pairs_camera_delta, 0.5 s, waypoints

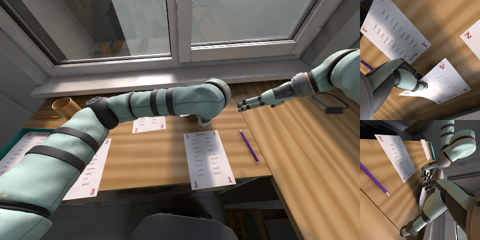R 267 -43 420, 0 25 97, -100 9 -2, 81, tips 12 -19 98, 18 98 99, 4 98 100. L 75 -30 478, -5 -40 92, -27 -88 -39, 0, tips 12 -32 105, 14 -43 106, 5 -37 58. Base. Head 6 36. Camera 449, -3 -59 -80

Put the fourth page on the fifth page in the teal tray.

R: position x=+0 y=+0 z=+0 rotation rx=-0.1 ry=+0.0 rz=+0.0 thumb thumb_x=+0 thumb_y=+0 thumb_z=+0 index index_x=+0 index_y=+0 index_z=+0 middle middle_x=+0 middle_y=+0 middle_z=+0 | L: position x=-5 y=-65 z=-80 rotation rx=-0.1 ry=+0.0 rz=-0.1 thumb thumb_x=+1 thumb_y=-8 thumb_z=-3 index index_x=+1 index_y=+5 index_z=-2 middle middle_x=+0 middle_y=+0 middle_z=+0 | base forward=+0 left=+0 turn_left=+0.0
